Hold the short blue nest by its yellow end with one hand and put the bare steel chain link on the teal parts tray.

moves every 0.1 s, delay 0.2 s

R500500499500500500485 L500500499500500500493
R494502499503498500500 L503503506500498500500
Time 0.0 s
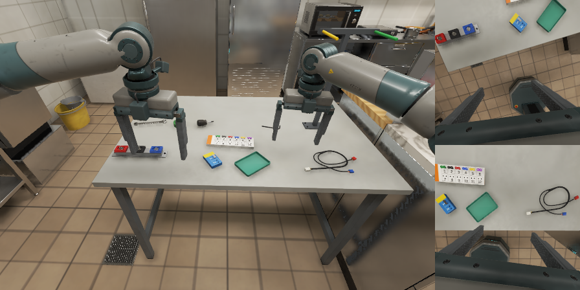C538 R566607390500600500599500484128e611551319 L461591352500600500599500485128e381536327

R484505500506495499471 L508508516500495500494
R470510502512491499500 L515515531500491500500
R458514504516488498486 L521522545500488500493
R449518505520485499500 L524528554500485500500
R444519505521484500485 L526531558501484500493
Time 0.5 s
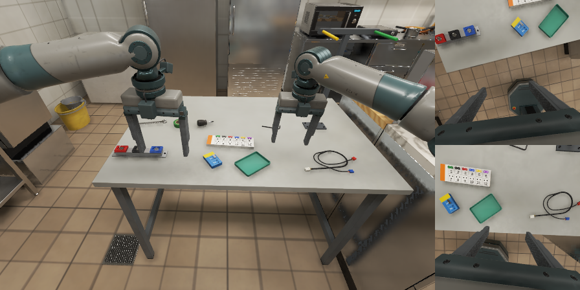C538 R558610391501599511600500492084e611553319 L465595361500600499600500493108e386538331

R443520506522483501500 L526532559501483500500e541514523
R442519507522483502485 L527533559502483500493e544513522
R442521508522483503500 L526534559502483500500
R442521509522483504485 L526535558502483500493
R442523511522483506500 L525538557502483500500
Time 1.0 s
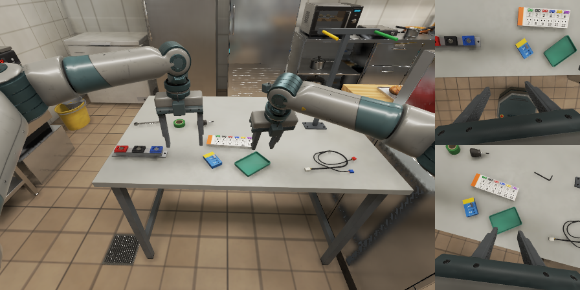C538 R535618394494592540599499516054e609561320 L475608385500600499599500516094e403544341

R443523513521483507485 L525540556502483500493
R445526515521483507500 L524543553502484500500
R447527518521483508500 L523547551502484500500
R454527520520484508500 L519548543502485500500e556525508
R463525520517486508500 L515546534502486500500e550525505
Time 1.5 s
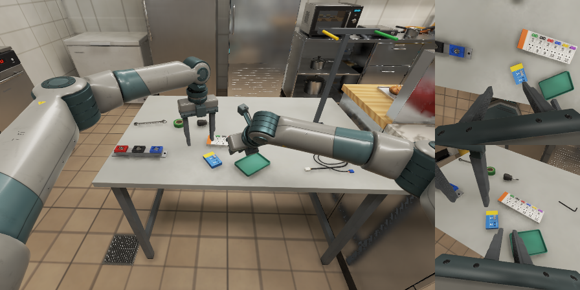C538 R511628399474575561592500539024e604575320 L484625408500600499592500539080e425554348

R474521518514489507500 L510539522502489500500
R482516514510492506500 L505530512502492500500
R490511510507495504500 L502520505502495500500
L501511501501497500500
hold
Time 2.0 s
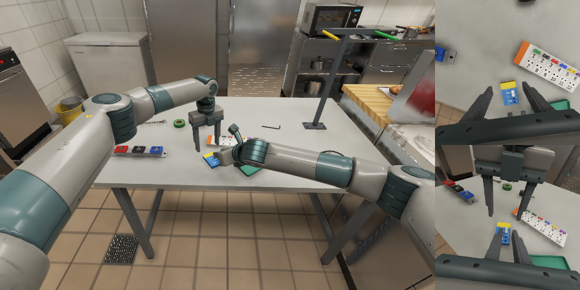C538 R499637406458560568585500553024e601588318 L488640418500600499585500553080e439563349

hold
hold
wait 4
R500499498 L500499498
hold
hold
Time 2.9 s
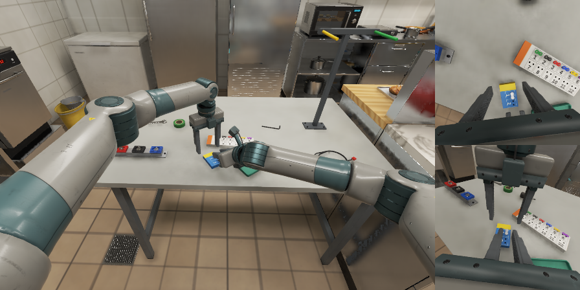C538 R499638407457559569585500553024e601589318 L489641418500600500584500554080e440563349

L499499499
hold
hold
R500501501 L500509498
R499503502 L500518498
R497506504 L501525497
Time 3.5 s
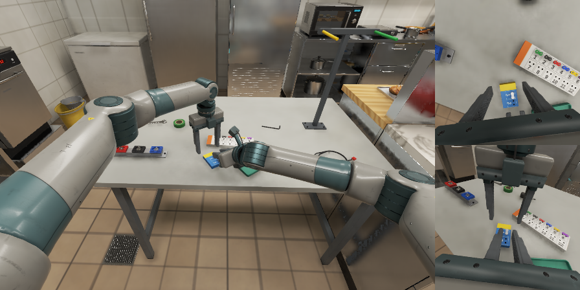C538 R499637406457559569585500553024e601589318 L488641418500600500584500554080e439563349

R496508505 L500524498500500500490
R496507505500499500500 L500519498
R497506504 L500512499500500500487
R497505503 L500507499
R498504502
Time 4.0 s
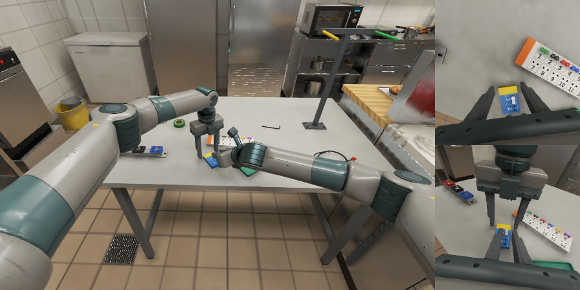C538 R498640409457559568584500554024e599590318 L489650417500600500584500554058e441569348

hold
hold
hold
L500499499501500500460
L500499499501500500460
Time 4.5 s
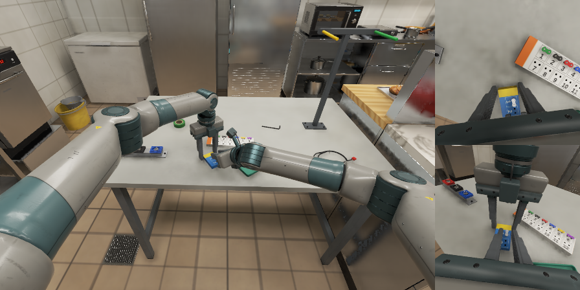C538 R497641410456559568584500554024e598590318 L489651418500600500584500554058e441569348

L500499499500500500460
L500500499500500500490
L500500499500500500490
L500499498500500500490
hold
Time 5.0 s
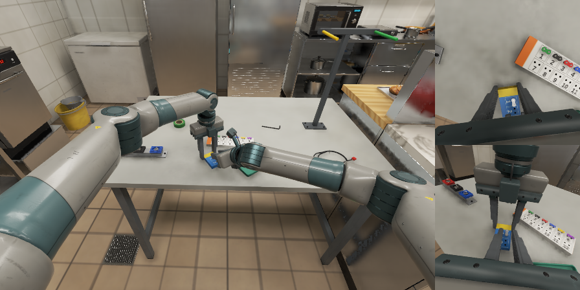C538 R497641410456559568584500554024e598590318 L489651417500600500584500554050e441569348

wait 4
R496505503
R493511507499500500500
R492512508 L500500499
R494509507
hold
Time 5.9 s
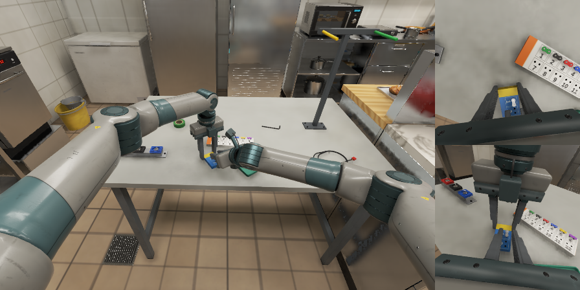C538 R496644411456559568584500554024e595591319 L489651417500600500584500554050e441569348

R499502501
hold
R500500499501500500493
hold
hold
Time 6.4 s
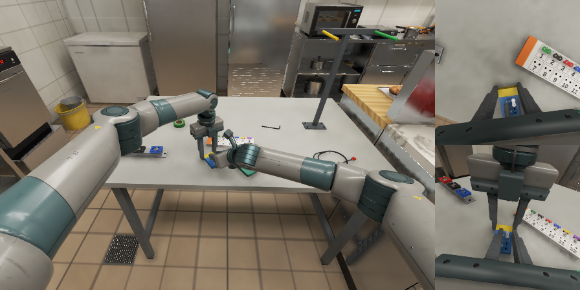C538 R495645413456559568584500554021e593591320 L489651417500600500584500554050e441569348

hold
hold
R500500499500500500483
hold
hold
hold
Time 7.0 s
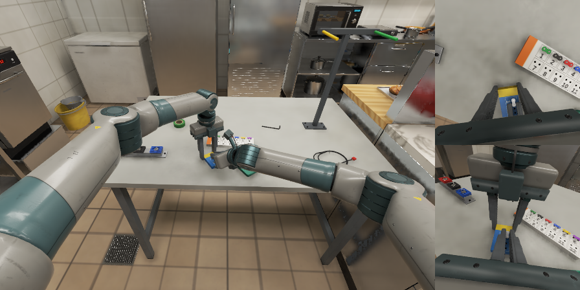C538 R495645412456559568584500554009e594592319 L489651417500600500584500554050e441569348

R500498499
R500495499
R500491499
R499485500
R500484499
R500482499
R500485499
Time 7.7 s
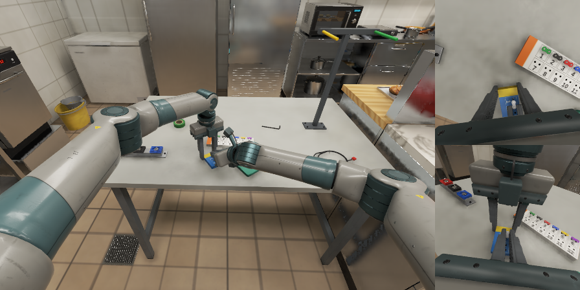C538 R495642413456559568584500554009e594590320 L489651417500600500584500554050e441569348

hold
hold
R500499499
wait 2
R515497497
R531494494
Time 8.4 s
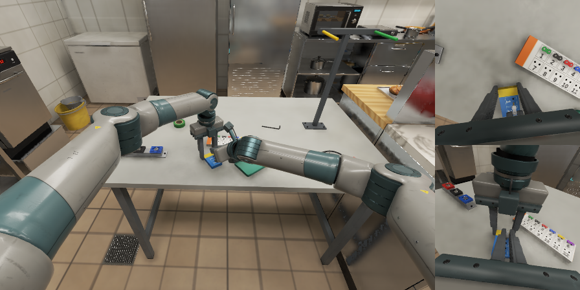C538 R495638412456559568584500554009e595587321 L489651417500600500584500554050e441569348

R553492491
R565493488
R573497486
R574503486
R565512487
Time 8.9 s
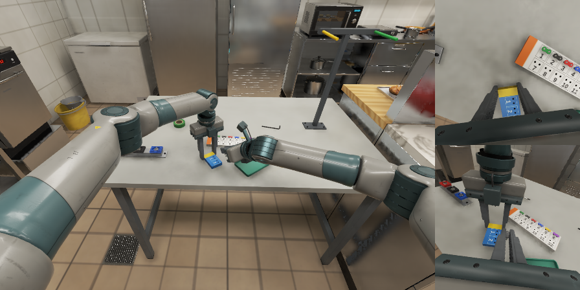C538 R512636410456559568584500554009e612583314 L489651417500600500584500554050e441569348

R552519490
R534524493
R519523496
R508517498
R502511499
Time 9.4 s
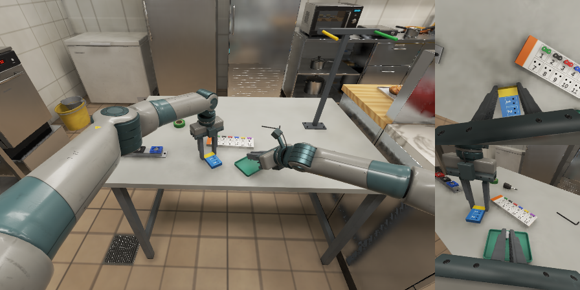C538 R534642407456559568584500554009e626584305 L489651417500600500584500554050e441569348

R500505499500501500500
hold
hold
hold
hold
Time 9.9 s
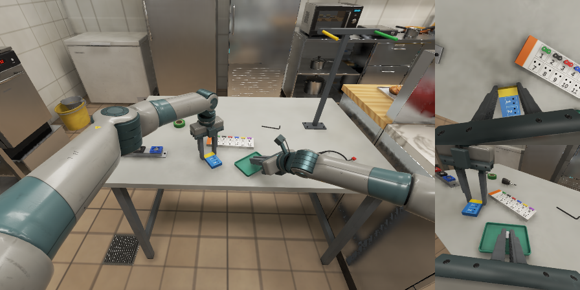C538 R536645406457559568584500554009e626586304 L489651417500600500584500554050e441569348

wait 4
R499500499500500500515
hold
hold
hold
R502495495 L500499499500500500530
R507486488
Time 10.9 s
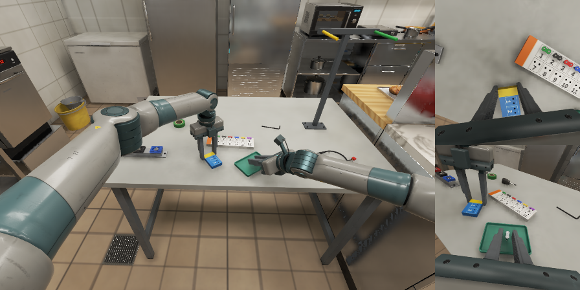C538 R535645406457559568584500554024e625586304 L489651417500600500584500554050e441569348

R514473477 L500488499
R520459467 L500469499
R524450459500500500515 L500446499e492468502
R526444456 L499430499e492459502
R524446458500499500540 L499424499500500500540
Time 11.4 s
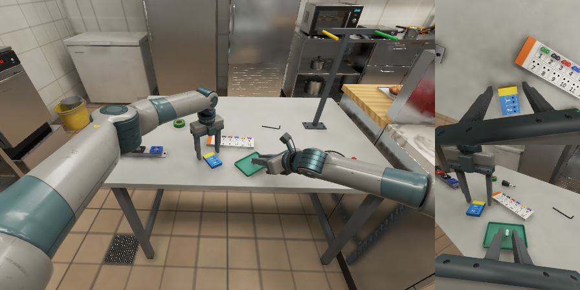C538 R540636399457559568585500553028e635580298 L489646417500600500584500554080e439565349

R520453465500499500540 L500427499500501500540
R513467475500499500540 L500443498500500500540
R507482486499500500540 L499466498500500500511
R503492494499500500540
R500498498500500500517
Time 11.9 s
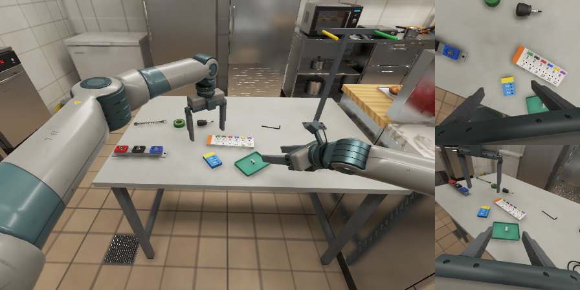C538 R549617385457558569584500554096e646569289 L489618418500600501585499553128e437550349

hold
hold
hold
hold
hold
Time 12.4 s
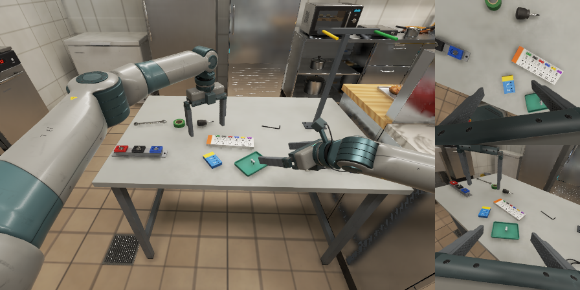C538 R550616384457559569584500554128e647569288 L489616417500600500584500554128e437549349

hold
hold
hold
hold
hold
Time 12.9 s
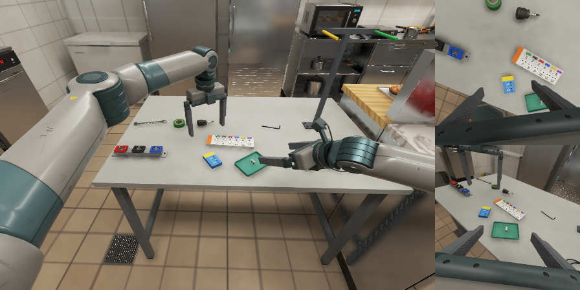C538 R550616384457559569584500554128e647569288 L489616417500600500584500554128e437549349

hold
hold
hold
hold
hold
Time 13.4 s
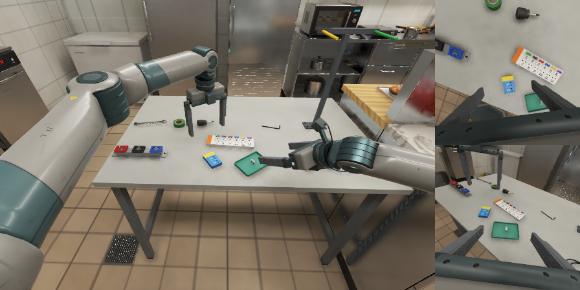C538 R550616384457559569584500554128e647569288 L489616417500600500584500554128e437550349

done
